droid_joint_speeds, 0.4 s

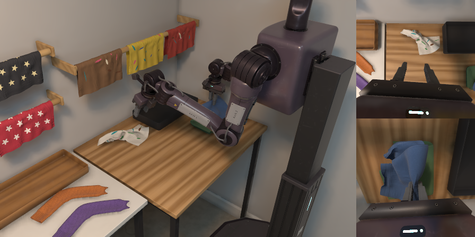R joints 9 -3 -3 91 -11 -99 -83, 498 -172 920, 1 1 -100, 99 14 2, 12. L joints 9 -7 19 111 -19 -94 -2, 537 296 1046, 42 0 -91, 0 -100 0, 46. Torso joints 880. Base. Camera -426 1103 1822, 57 -62 -54, -72 -69 3

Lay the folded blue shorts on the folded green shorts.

[0.09, 0.00, -0.01, -0.16, 0.00, 0.03, 0.00, 0.93, 0.00, 0.00, 0.00, 0.00, 0.00, 0.00, 0.00, 0.58, 0.000, 0.000, 0.000, 0.000]
